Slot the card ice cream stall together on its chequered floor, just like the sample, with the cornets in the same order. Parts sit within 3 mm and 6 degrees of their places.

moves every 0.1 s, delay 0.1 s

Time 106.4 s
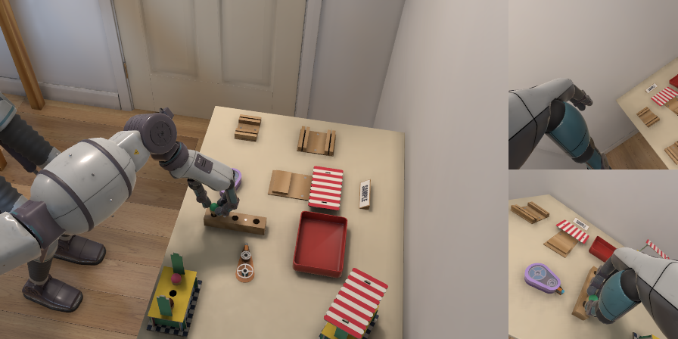C550 R483756438500600499598500480011t521542653i530573654m506573654e379700358 L522659554500600500403500526119t522514652i530370654m506370654e458682637

R498458493t500502500e499480494
R495453485e492474490
R491455473m500499500e480473486
R487462464t501503499e469476484
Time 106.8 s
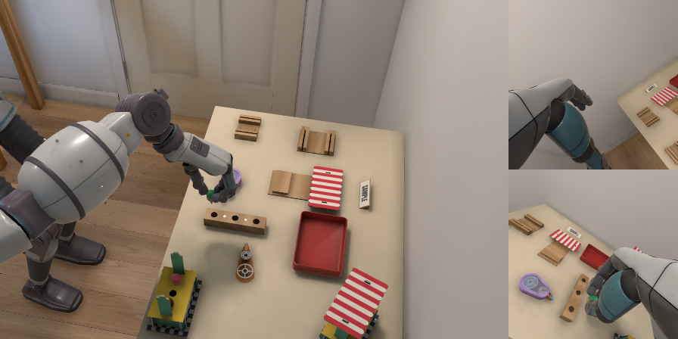C550 R482739434500600499598499480011t521542653i530572654m506573654e378693356 L523659554500600500403500526119t522514652i530370654m506370654e458682637

R485473455e461478484
R483482451i500498500e454479484
R483488448t500502500
R483489447
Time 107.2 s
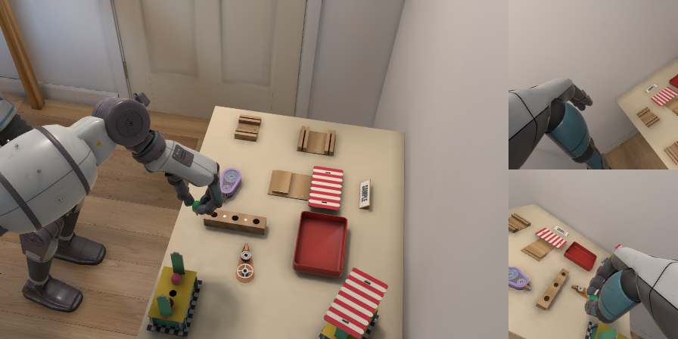C550 R476729418500600499598500480010t522542653i530572655m506573654e362684349 L522659554500600500403500526119t522514652i530370654m506370654e458682637

R482491447
R482492448
R483495451500500501500t500503499i500498499m500498500
R486499457
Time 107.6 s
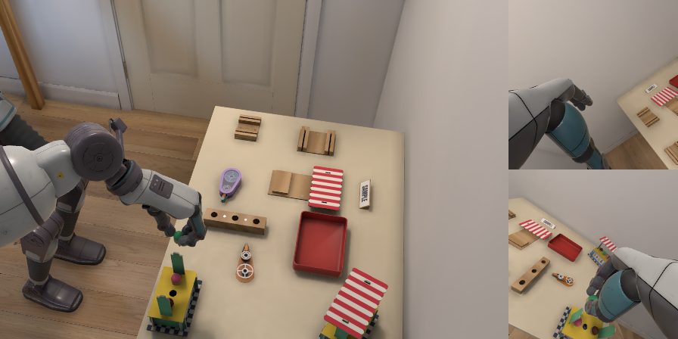C550 R468725394500600500598500480010t522542653i530572655m506573654e343678345 L522659554500600500403500526119t522514652i530370654m506370654e458682637

R491506471
R496513486
R499512497
hold
